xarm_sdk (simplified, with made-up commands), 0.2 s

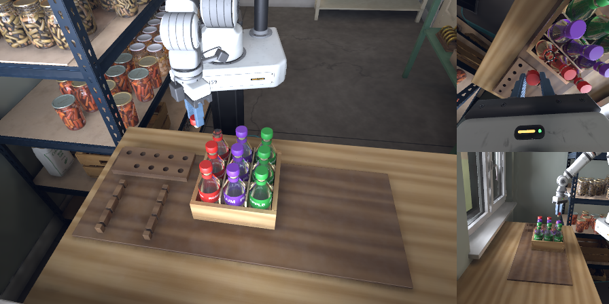R 476 -77 211, 0 0 -100, 84 54 0, 28. Camera 1067 11 702, -69 -1 -73, 4 100 -5
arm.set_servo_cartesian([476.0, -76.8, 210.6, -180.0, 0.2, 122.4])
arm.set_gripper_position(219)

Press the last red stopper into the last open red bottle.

arm.set_servo_cartesian([487.6, -39.6, 221.8, -180.2, -0.1, 122.5])
arm.set_gripper_position(0)
